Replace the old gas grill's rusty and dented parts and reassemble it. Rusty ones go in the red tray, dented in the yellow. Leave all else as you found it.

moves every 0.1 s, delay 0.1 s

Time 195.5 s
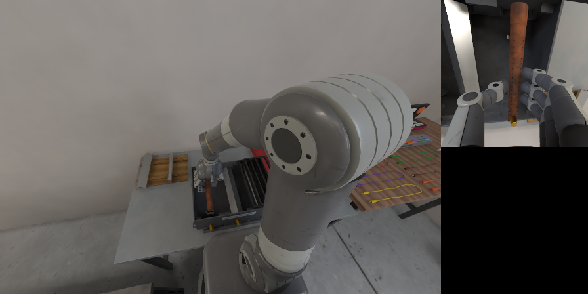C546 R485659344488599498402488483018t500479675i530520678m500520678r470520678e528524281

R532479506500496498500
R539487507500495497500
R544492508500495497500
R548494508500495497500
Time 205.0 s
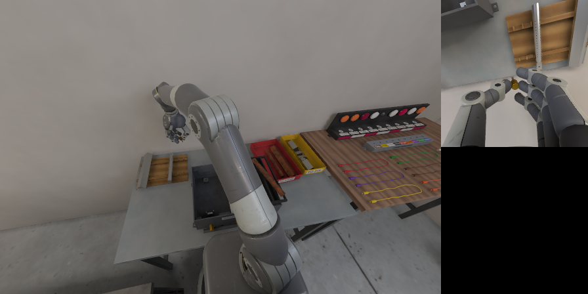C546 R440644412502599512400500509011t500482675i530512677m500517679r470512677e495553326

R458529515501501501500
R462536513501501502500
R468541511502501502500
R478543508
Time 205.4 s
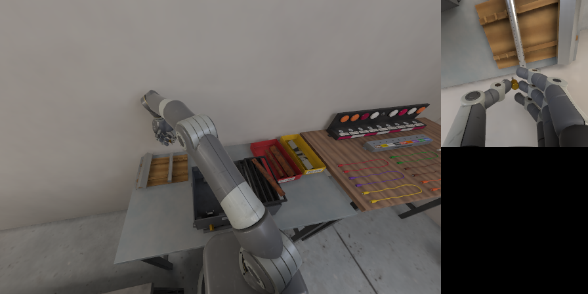C546 R421657418501599512401499512011t500482675i530512677m500517679r470512677e482573334

R487542506
R494534503
R498523501
R500511500
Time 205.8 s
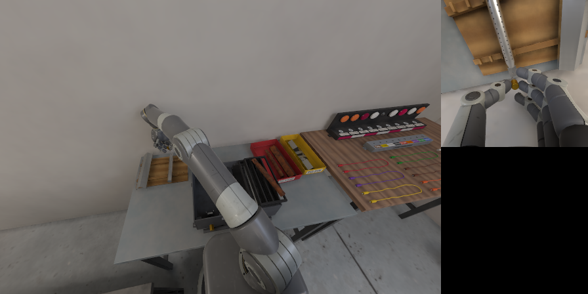C546 R414676420500599513401499512011t500482675i530512677m500517679r470512677e476587337

hold
hold
Rt500505499m500490496
hold
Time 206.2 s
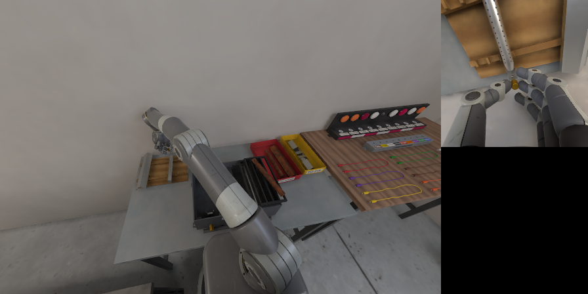C546 R414678421500599513401498512011t500482675i530512677m500517679r470512677e476588338

hold
hold
R501501500500501502500
R502503500500502504500
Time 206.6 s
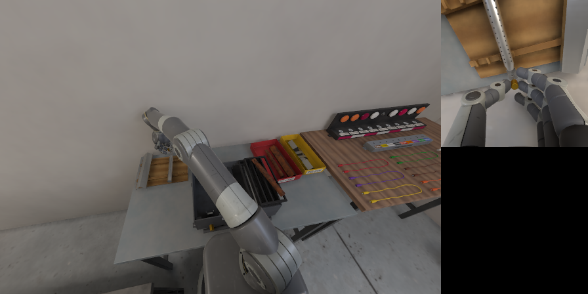C546 R414678421500599513401498512011t500482676i530512677m500516678r470512677e476588338

R503504501501501505500
R503504501501501505500
R502504500500501505500
R501505499500501505500
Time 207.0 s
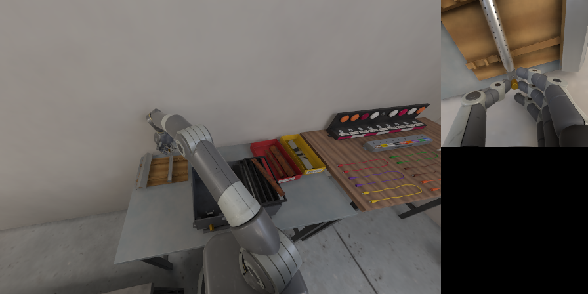C546 R414680421493599514401491514011t500482676i530512677m500516678r470512677e480583338

R502506501
R501507501
R500509500
R500510501
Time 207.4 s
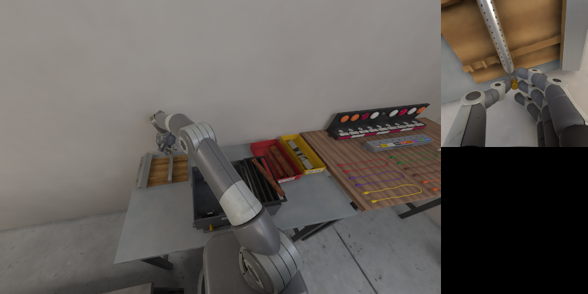C546 R415683421489598515402487515011t500482676i530512677m500516678r470512677e482582339

R501510501
R501509501t500505499i500499500m500493498
R500506500t500502499m500498499
R500502500t500499500i500501500m500501500r500501500
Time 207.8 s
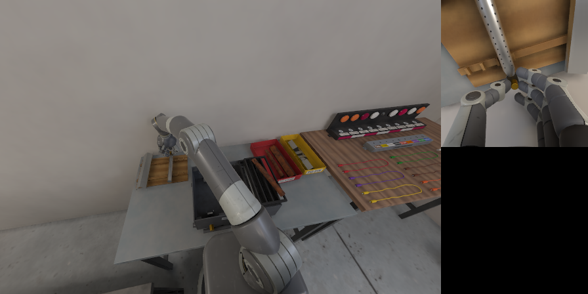C546 R415687421489598514402487515011t500482676i530512677m500516678r470512677e482584340

Rt500498500i500503500m500502500r500503500
Rt500496500i500505500m500503500r500504500
Rt500495500i500505500m500504500r500505500
Rt500494500i500509501m500506500r500509501
